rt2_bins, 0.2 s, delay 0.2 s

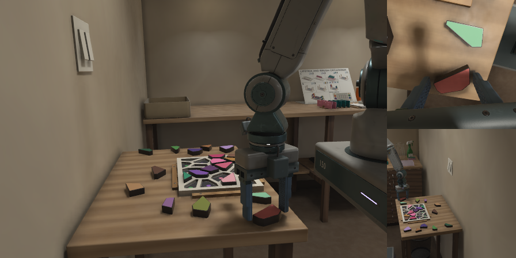R 363 124 22, 0 0 -100, -94 -34 0, 70. Base. Camera 494 641 288, 1 -98 -20, -100 0 -3

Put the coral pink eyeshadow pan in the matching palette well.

0 128 128 128 128 128 128 134 128 128 128
